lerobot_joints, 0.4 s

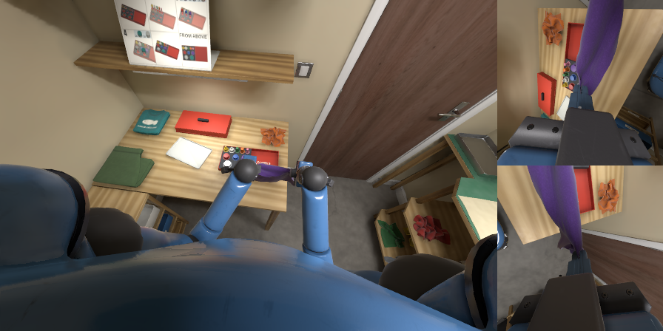R joints -13 -7 134 -7 -94 -79, 463 -153 300, 56 0 -83, 83 0 56, 3. L joints -33 -1 128 -18 -96 -64, 463 50 301, 56 0 -83, -83 0 -56, 2. Torso joints 826. Base. Camera 97 9 936, 50 7 -86, 14 -99 0
{"right_j1.pos": -13.4, "right_j2.pos": -7.5, "right_j3.pos": 134.2, "right_j4.pos": -7.3, "right_j5.pos": -93.6, "right_j6.pos": -79.3, "right_grip.pos": 3, "left_j1.pos": -32.6, "left_j2.pos": -1.3, "left_j3.pos": 127.8, "left_j4.pos": -17.6, "left_j5.pos": -96.5, "left_j6.pos": -63.9, "left_grip.pos": 2, "t1.pos": 826.1, "forward.pos": 0.0, "left.pos": 0.0, "turn_left.pos": 0.0}

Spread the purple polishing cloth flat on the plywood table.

{"right_j1.pos": -16.4, "right_j2.pos": -15.4, "right_j3.pos": 139.7, "right_j4.pos": -8.6, "right_j5.pos": -93.8, "right_j6.pos": -76.7, "right_grip.pos": 0, "left_j1.pos": -37.6, "left_j2.pos": -7.5, "left_j3.pos": 133.0, "left_j4.pos": -18.7, "left_j5.pos": -99.1, "left_j6.pos": -59.5, "left_grip.pos": 1, "t1.pos": 826.2, "forward.pos": -0.2, "left.pos": -0.2, "turn_left.pos": 0.0}
